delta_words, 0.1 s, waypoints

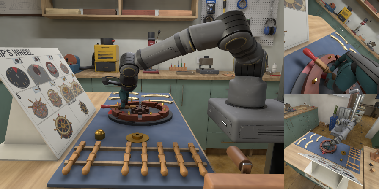R -72 233 807, -11 99 5, 0 -5 100, 0, tips 15 29 90, 15 47 92, 6 38 53. Base. Camera 268, 0 21 98, 100 -1 0

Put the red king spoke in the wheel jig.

R left 1 down 4 tipaway 0 open 1t501506497i501494496m500500500 B500499500
